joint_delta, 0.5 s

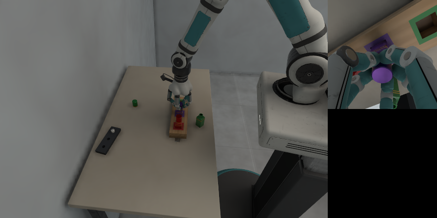R joints 9 32 124 0 24 155, 475 -68 93, 0 0 -100, -96 -26 0, 21, tips 0 -18 146, 13 -12 146, 14 11 145, -4 19 146, -19 -3 146. Torso joints 804. Base. Camera 322 670 771, 22 -69 -68, -96 -29 -2

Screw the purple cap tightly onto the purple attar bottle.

R499497502500501516503t500499500i501500500m500501500r499501500l498500500 B500500500
